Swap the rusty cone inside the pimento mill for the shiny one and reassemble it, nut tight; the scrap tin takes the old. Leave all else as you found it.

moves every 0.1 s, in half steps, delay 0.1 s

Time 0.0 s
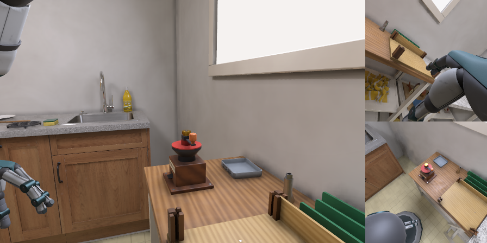C511 R427556336547588493585453478096t515488623i521606624m504606625e438460330

hold
Rm500498500
Ri498500500m500481499
Ri496500500m500456485
Ri495500500m501445462
Rm502460456
Ri498500500
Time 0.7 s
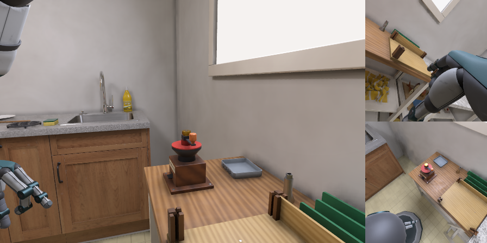C511 R427556336547588493585453478076t515488623i517605624m505552599e438460330

hold
Rm501499494
Rt500501500i500499500m500500495
R511494507501498502500t500511501i500489501
R526482519507494506500t500513501i500488501
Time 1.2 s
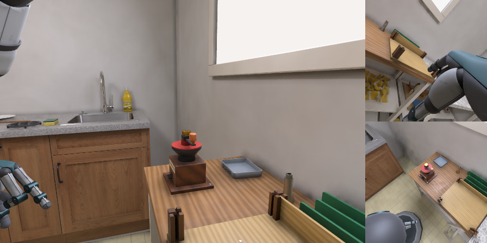C511 R427556337547588494586453478070t515489623i516604624m506544575e438460330

R545470535510488509500t500515501i500485501
R561460554513484513500t500513500i500486500
R568452568514482518500t500513500i500487500
R568450576516482518500t500513500i500488500
R561450580514482518500t500507500i500494500
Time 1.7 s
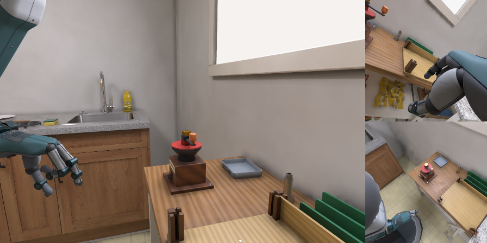C511 R441547350536593508592465485036t515511624i516581625m506544574e442437342

R555452587512484519500t501521496i501480496m500500497
R551452590512484519500t500502500i499499500m501500500
R548454594510484519500t500505499i500494499
R541456598508484518500t499493502i499508502m500500502
R536456601508486520500t500496501
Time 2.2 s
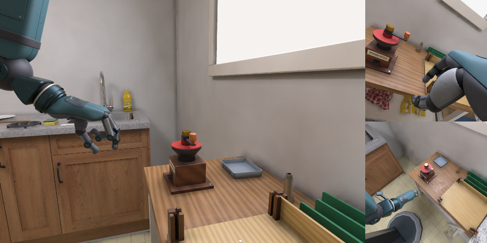C511 R454535373518596522598482496019t515523624i516569624m507543574e433406361

R529456601506486520500
R521458602504486517500
R515464592505488515500
R510472572503492513500
R504484544
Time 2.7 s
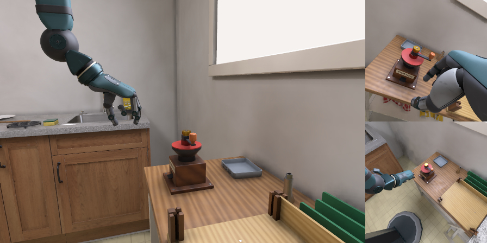C511 R460525398500596527600498507025t515519625i515575626m506543574e420390372

R502494519501498502500
R501498506
hold
hold
B504500500
B515500500
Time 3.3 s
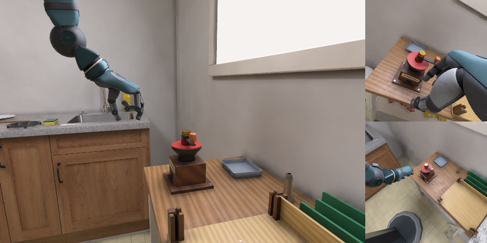C511 R460524402498596527600500508025t515519625i515575626m506543574e417388374

B531500500
B545500501
B554500501
B559500501
B560500501
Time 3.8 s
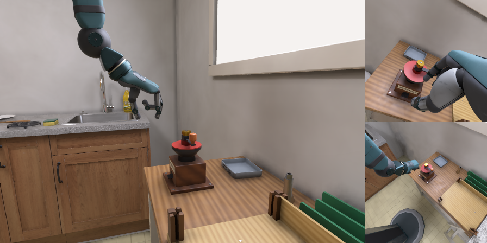C511 R476524408498596527600500508025t515519625i515575626m506543574e433388381

B556500501
B548500501
B536500501
B521500500
hold
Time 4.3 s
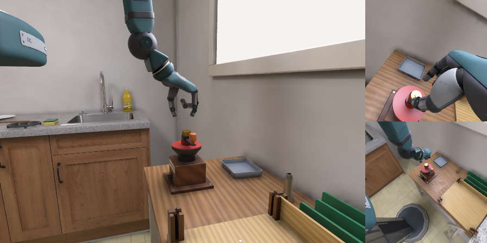C511 R502524418497596527600500509025t515519625i515575626m506543574e458388390

hold
hold
R500500500
hold
hold
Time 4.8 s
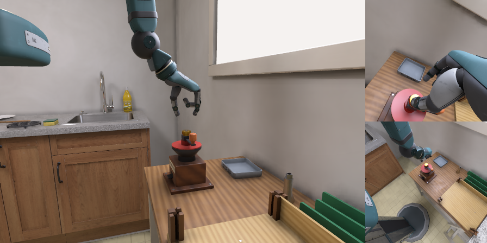C511 R502524419498596527600500509025t515519625i515575626m506543574e460388391

hold
hold
hold
R501522496
R500544492500502500500
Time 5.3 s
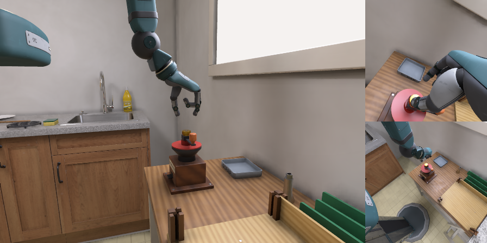C511 R502524419498596527600500509025t515519625i515575626m506543574e460388391

R500558492
R501558496
R499546498
R499530498
R499516498
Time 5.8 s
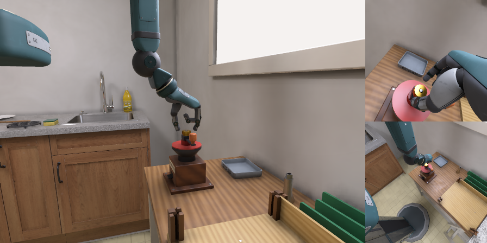C511 R502537417498596527600500508025t515519625i515575626m506543574e467399394

hold
hold
hold
Rt500507500i500493500
hold
Rt500506500i500493500
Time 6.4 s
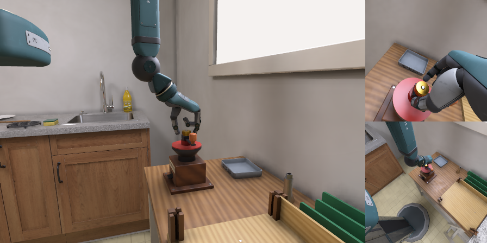C511 R502539417498596527600500508025t515519625i515575626m506543574e468401394

Rt500505500i500493500
Rt500505500i500493500
Rt500505500i500498500
Rt500508498i501489497m500500499
Rt502523492i504475490m500500497
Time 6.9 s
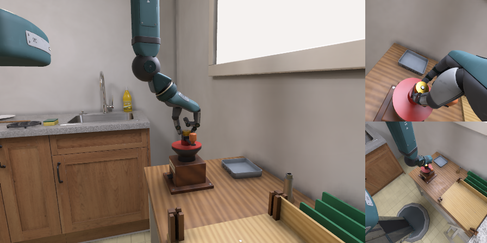C511 R502538417498596527600500508013t516527625i515566627m506543574e468401394

Rt503536483i507462481
Rt504539481i508460479m500500497
Rt504539481m500500497
R500498502496494499500m500500497
R501498502490488500500i508460479m500500497
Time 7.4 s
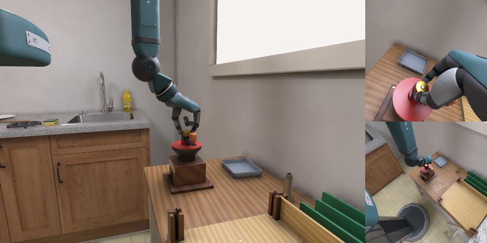C511 R502539417498596527600500508010t516529624i515564626m506544570e468401394

R501498504484480498500m500500497
R501498504480474497500
R501498504481472495500m500500497
R499498504481470495500
R499498504479470493500m500500497
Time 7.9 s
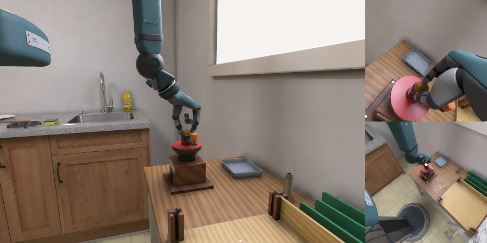C511 R502539417497599513597500526010t516529624i515564625m506544566e467400395

R499498504479470493500
R499498504481470492500
R497498503482470490500m500501499
R497498503482468488500
R497500503482468488500
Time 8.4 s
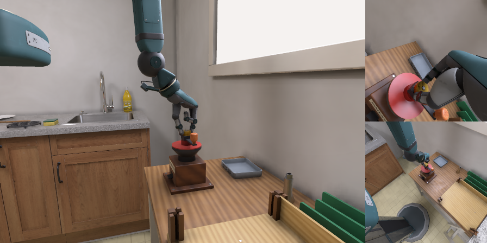C511 R502539418504600494584500554010t516529624i515564626m506544563e466399396

R497500503482470488500
R497500503483470486500
R497500503485470484500
R496500501485472484500
R498500501489478487500
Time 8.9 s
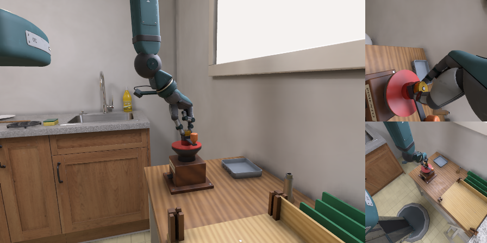C511 R502539418521596482566500575010t516529624i515564625m506545563e465399398

R498500501492484490500
hold
hold
hold
Rt502521493i504479492
Rt501500500i500499500
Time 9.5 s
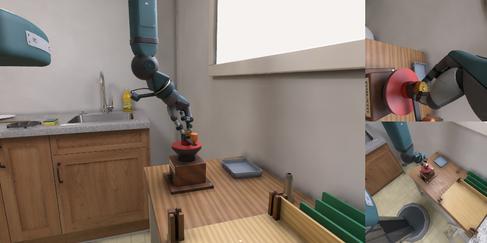C511 R502539418528594479559500581010t516529624i515564625m506545563e465400399

Rt500498500i500502500
Rt500497500i499504500
Rt500491499i500510499m500500502
Rt499484499i500516499m500497504
Rt499488500i500512500m500498508
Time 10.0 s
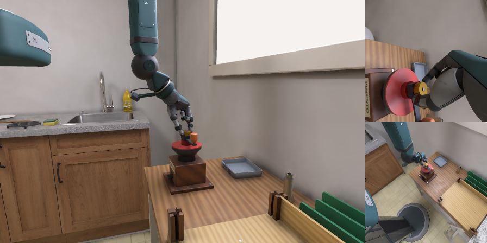C511 R502538418528594480559500581022t516521624i515572625m506545564e465400399

Rt499494500i500506500m500499507
Rm500501506
Rt500501500m500501504
R500500500501502502500
R500500498503506503500
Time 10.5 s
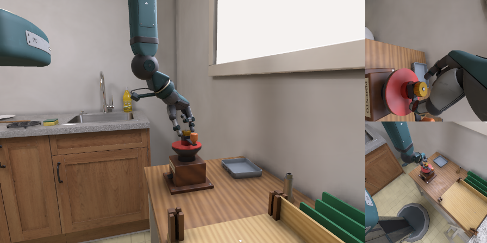C511 R502538418528594480559500580034t515513624i515581625m506543573e465400399

R502500499509514506500
R502500499512522511500
R504498499515526514500
R505498497515528514500
R503498497516528512500
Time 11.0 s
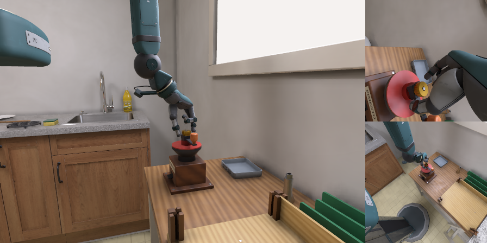C511 R502539418517598485572498569034t515513624i515581625m506543574e465400398

R503500497516528512500
R503500497516528512500
R503500497515526514500
R501500496512522511500
R497500495509516506500
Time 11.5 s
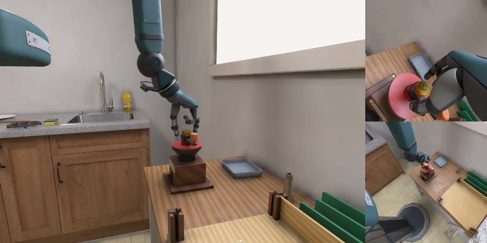C511 R502539418504600496586499551034t515513624i515581625m506543574e466399396

R486500490505510503500
R473498485
R468498488500500500500
R469500501500496500500i500499500
R468502507500494502500
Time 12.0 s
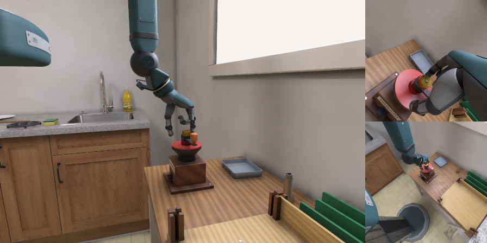C511 R497538416500600501590499544037t515513624i515587625m506543574e466398395

R466500504498494501500i501490500
R466500498i501487500
R467502490500498500500i500485500
R476502482i499487500
R486500480500502500500i500497500
